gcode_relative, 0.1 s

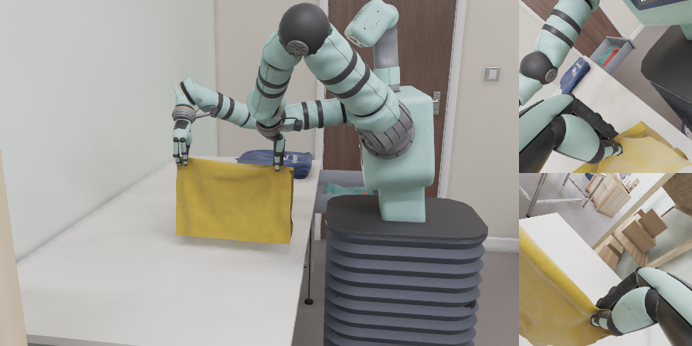R 569 81 1058, 0 0 -100, 3 100 0, 0, tips 12 33 104, 18 39 105, 3 38 105. L 310 89 1058, -1 0 -100, 3 100 0, 0, tips 13 -30 105, 18 -41 105, 4 -41 106. Base. Camera 157 1303 1359, 16 -95 -25, -99 -16 0

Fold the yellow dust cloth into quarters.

G4 P0
